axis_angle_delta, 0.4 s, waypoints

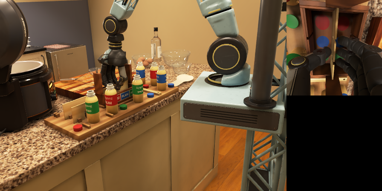R 568 -21 104, 11 -1 -99, 96 -27 11, 12, tips 0 -19 175, 30 16 178, 0 16 178, -30 16 178. Camera -44 982 470, 40 -85 -34, -91 -41 -5

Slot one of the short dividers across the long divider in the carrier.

position: 0.0 0.0 1.3; gripper: 1.8; thumb: 0.0 -0.3 0.0; index: 0.0 0.4 0.0; middle: 0.0 0.4 0.0; ring: 0.0 0.4 0.0
